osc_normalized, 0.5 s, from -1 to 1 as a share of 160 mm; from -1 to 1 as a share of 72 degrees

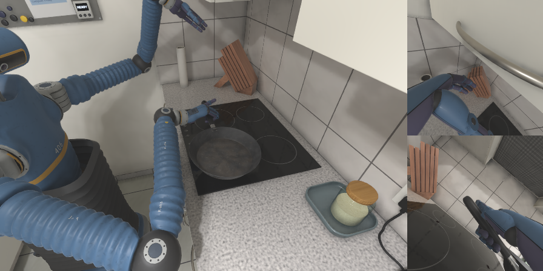R 747 75 85, 63 18 -76, 76 8 65, 0, tips 64 115 88, 21 42 82, 5 40 84, -11 36 80. L 752 363 431, 68 -42 -59, -31 -91 29, 116, tips 15 27 139, 23 -111 142, 6 -111 142, -11 -111 137. Camera 601 -664 634, 10 76 -64, 99 -16 -3

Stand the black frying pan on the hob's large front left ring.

[-0.017, 0.762, 0.000, 0.008, 0.000, 0.056, 1.00, 0.000, 0.000, 0.000, 0.000, 0.000, 0.000, 0.000, 0.000, 0.000, 0.000, 0.000, 0.000, 0.000, 0.000, 0.000, 0.000, 0.000, 0.000, -1.00, 0.000, 0.000, 0.000, 0.000, 0.000, 0.000, 0.000, 0.000, 0.000, 0.000, 0.000, 0.000]
